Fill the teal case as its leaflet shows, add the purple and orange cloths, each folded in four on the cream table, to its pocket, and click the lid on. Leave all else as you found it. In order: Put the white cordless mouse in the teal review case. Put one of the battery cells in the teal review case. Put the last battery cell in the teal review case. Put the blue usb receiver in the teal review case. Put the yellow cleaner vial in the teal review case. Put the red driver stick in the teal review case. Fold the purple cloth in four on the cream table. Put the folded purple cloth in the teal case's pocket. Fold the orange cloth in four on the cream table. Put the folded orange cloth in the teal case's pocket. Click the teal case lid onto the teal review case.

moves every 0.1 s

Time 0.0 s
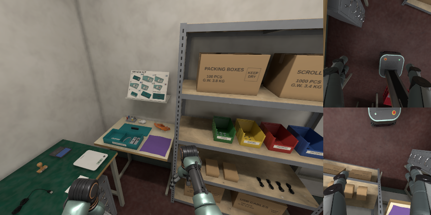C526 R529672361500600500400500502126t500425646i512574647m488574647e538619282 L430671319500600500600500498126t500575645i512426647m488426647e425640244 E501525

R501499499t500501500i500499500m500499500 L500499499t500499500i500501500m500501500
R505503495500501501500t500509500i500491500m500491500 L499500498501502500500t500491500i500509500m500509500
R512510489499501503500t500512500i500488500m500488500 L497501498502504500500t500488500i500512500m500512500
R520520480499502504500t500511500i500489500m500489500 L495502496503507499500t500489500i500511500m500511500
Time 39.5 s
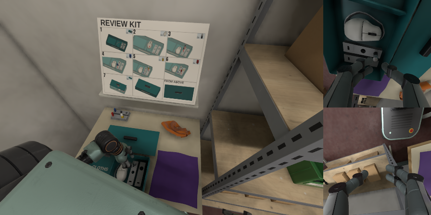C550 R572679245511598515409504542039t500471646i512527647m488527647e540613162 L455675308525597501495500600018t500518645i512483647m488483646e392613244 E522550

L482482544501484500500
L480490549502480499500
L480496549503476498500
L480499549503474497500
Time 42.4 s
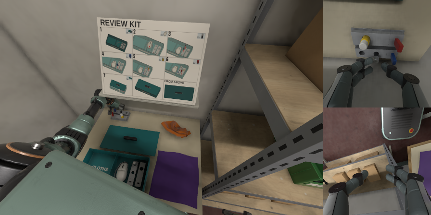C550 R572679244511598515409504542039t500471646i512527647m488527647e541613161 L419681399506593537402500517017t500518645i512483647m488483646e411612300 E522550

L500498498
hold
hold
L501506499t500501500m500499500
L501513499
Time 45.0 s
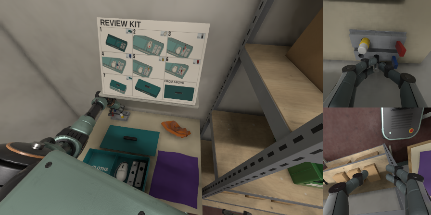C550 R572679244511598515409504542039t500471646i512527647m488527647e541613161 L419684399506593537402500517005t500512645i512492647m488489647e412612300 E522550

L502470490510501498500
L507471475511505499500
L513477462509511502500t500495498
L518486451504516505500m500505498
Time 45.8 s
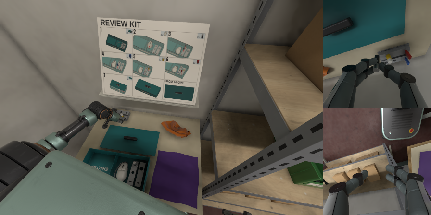C550 R572679244511598515409504542039t500471646i512527647m488527647e541613161 L431670366513590541415489552004t500512645i512492646m488489647e386606275 E522550

L519496446493521507500
L519496447493521505500
L519496447493521504500
L519496447494521504500
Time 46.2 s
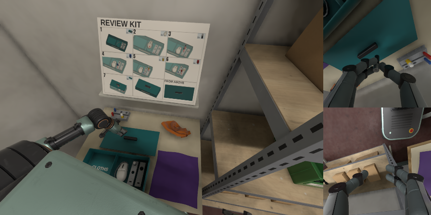C550 R572679244511598515409504542039t500471646i512527647m488527647e541613161 L438669344516595528436489576004t500512645i512492646m488489647e379599269 E522550

L520496446495522504500
L519496448495521503500
L519496447494521503500
L520497448494521503500
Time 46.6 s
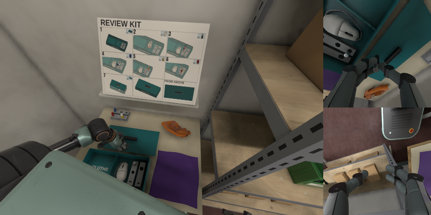C550 R572679244511598515409504542039t500471646i512527647m488527647e541613161 L446668322518597516462492592004t500512645i512492646m488489647e377597262 E522550

L521497447494521503500
L520497447495521503500
L519499449495520503500
L516509456496517503500
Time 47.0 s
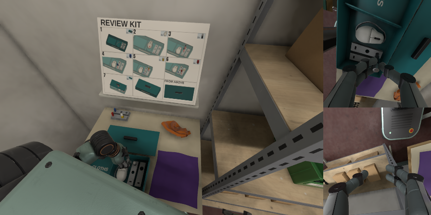C550 R572679244511598515409504542039t500471646i512527647m488527647e541613161 L453667303517598506487497599004t500512645i512492646m488489647e386607244 E522550

L513521466496513502500
L508526481498508501500
L504525493
L500516500
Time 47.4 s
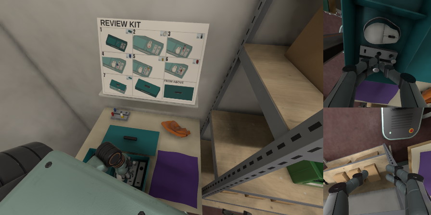C550 R572679245511598515409504542039t500471646i512527647m488527647e540613162 L456678293515599500500500600004t500512645i512493646m488489647e403615227 E522550

hold
hold
hold
hold
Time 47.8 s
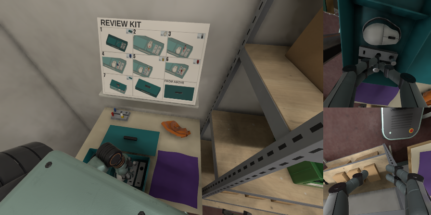C550 R572679245511598515409504542039t500471646i512527647m488527647e541613161 L456678293516599500500500600004t500512645i512493646m488489647e404616227 E522550

hold
hold
L500500502
hold
L500500501
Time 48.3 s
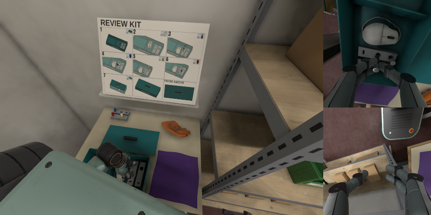C550 R572679245511598515409504542039t500471646i512527647m488527647e541613161 L456678294516599501500499600004t500512645i512493646m488489647e404616227 E522550

hold
hold
L500504503499500502500
L500507505498500504500
L501507504
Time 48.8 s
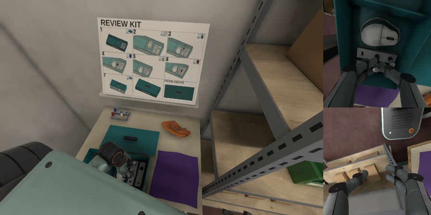C550 R572679245511598515409504542039t500471646i512527647m488527647e541613161 L456680295513599499500501600004t500512645i512493646m488489647e408618228 E522550

L501505502
L501503500
L501502500
L501502500
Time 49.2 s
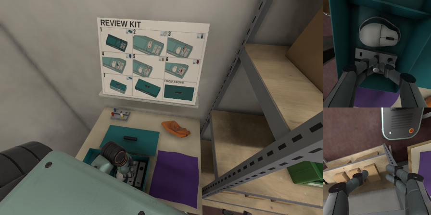C550 R572679245511598515409504542039t500471646i512527647m488527647e541613161 L456682295512599499500501600004t500512645i512493646m488489647e410619227 E522550

L501501500
L501501500500500499500
L501501500500500497500
L498502500500500493500
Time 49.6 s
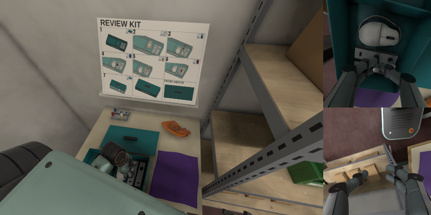C550 R572679245511598515409504542039t500471646i512527647m488527647e540613161 L457683295514599499500501600004t500512645i512493646m488489647e409619228 E522550

L496502500499500491500
L495502500499500491500
L496503501499500492500
L497502500500500495500
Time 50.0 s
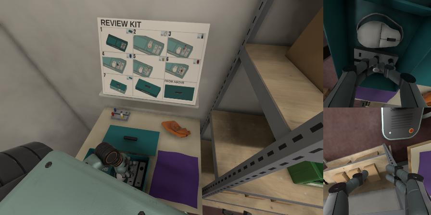C550 R573679245511598515409504542039t500471646i512527647m488527647e541613161 L456684295524597498500502600004t500512645i512493646m488489647e396612233 E522550

hold
hold
L501499500
hold
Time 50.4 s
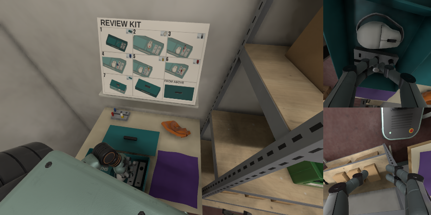C550 R572679245511598515409504542039t500471646i512527647m488527647e541613161 L455684295527596498500502600004t500512645i512493646m488489647e393611234 E522550

hold
L500505500
L500510500
L501508500
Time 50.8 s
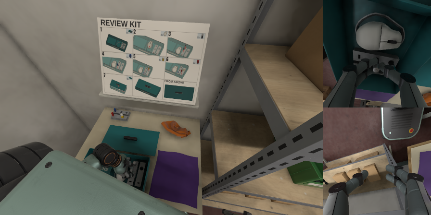C550 R572679245511598515409504542039t500471646i512527647m488527647e541613161 L455686295527596498500502600004t500512645i512493646m488489647e395612233 E522550

hold
hold
hold
Lt500497499i500501500m500502499
Lt500501500i500501500m500501500
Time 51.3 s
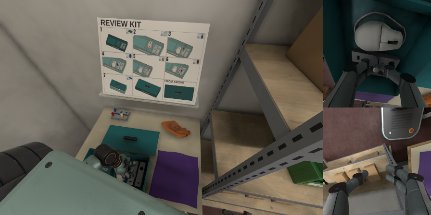C550 R572679245511598515409504542039t500471646i512527647m488527647e541613161 L455687295527596498500502600004t500512645i512493646m488489647e396612233 E522550

Lt500502500i500498500m500499500
Lt500503500i500497500m500497500
Lt500503500i500495500m500496500
Lt500504500i500492500m500495500
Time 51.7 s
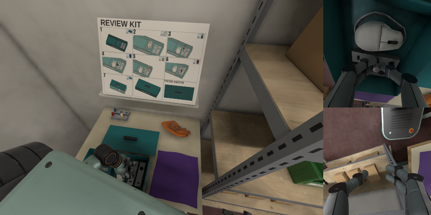C550 R572679245511598515409504542039t500471646i512527647m488527647e541613161 L455687295527596498500502600010t500515646i512490646m488486647e396612233 E522550

Lt500502500m500497500
Lt500501500
hold
hold
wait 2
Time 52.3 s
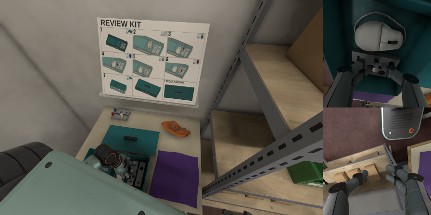C550 R572679245511598515409504542039t500471646i512527647m488527647e541613161 L455687295527596498500502600017t500517646i512484646m488484647e396612233 E522550

L500493500
L500480500
L497470507500498500500
L492466519500494501500
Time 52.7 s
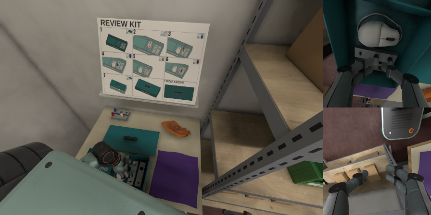C550 R572679245511598515409504542039t500471646i512527647m488527647e540613161 L455680296527596498499502600017t500517646i512484646m488484647e390609237 E522550

L485471533500488502500
L481481543500483501500
L478490550501477500500
L478496552503472499500
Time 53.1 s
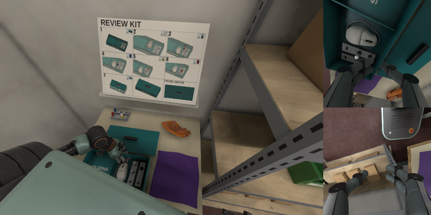C550 R573679244511598515409504542039t500471646i512527647m488527647e541613161 L448671313525597505476501597017t500517646i512484646m488484647e375595259 E522550

L478500551504469498500
L477501550504468498500
L477502550504467498500
L477502551505467498500
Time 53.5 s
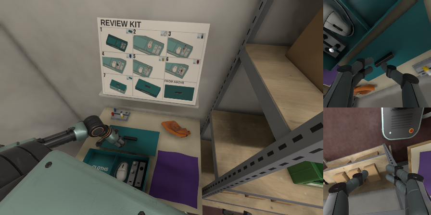C550 R572679244511598515409504542039t500471646i512527647m488527647e541613161 L438672335522595521436498577017t500517646i512484646m488484647e373590269 E522550

L478502551505467498500
L478502552505467499500
L478502551504468499500
L479502551504468498500
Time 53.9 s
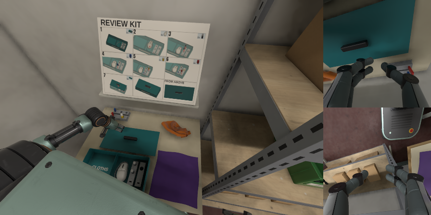C550 R573679244511598515409504542039t500471646i512527647m488527647e541613161 L429673354513593533410497544017t500517646i512484646m488484647e381600271 E522550

L479502550505468498500
L478502552505468499500
L478503551503472499500
L479505550502477499500
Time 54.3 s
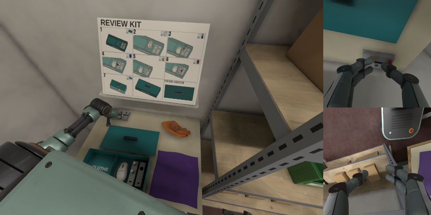C550 R572679244511598515409504542039t500471646i512527647m488527647e541613161 L419674379498591541400499496017t500517646i512484646m488484647e394611280 E522550

L480508547500484500500
L481510545498490500500
L483510539497495500500
L486509531498499500500
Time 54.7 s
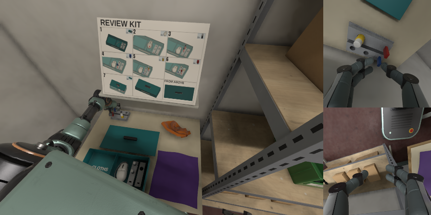C550 R572679244511598515409504542039t500471646i512527647m488527647e541613161 L411678395492592538402500479017t500517646i512484646m488484647e408612297 E522550

L491506519499501500500
L497502508
hold
hold
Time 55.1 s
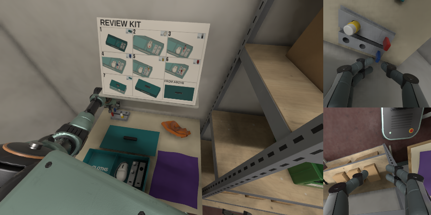C550 R572679244511598515409504542039t500471646i512527647m488527647e541613161 L408680402493593537402500479017t500517646i512484646m488484647e412610303 E522550

L500498498
hold
hold
hold
hold
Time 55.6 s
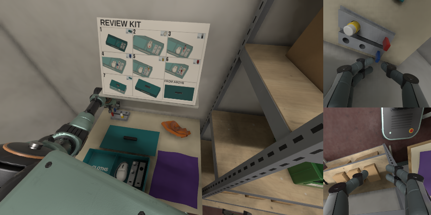C550 R572679244511598515409504542039t500471646i512527647m488527647e541613161 L408680402492593537402500479017t500517646i512484646m488484647e412610303 E522550

L500498497
L500497497
hold
hold
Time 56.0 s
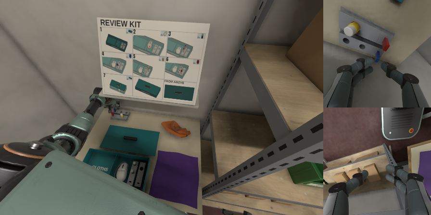C550 R572679244511598515409504542039t500471646i512527647m488527647e541613161 L408680402492593537402500479017t500517646i512484646m488484647e412610302 E522550

L500499499
L500500499t500502500i500498500m500498500
L500505500
L500510501
L500512501500500500500
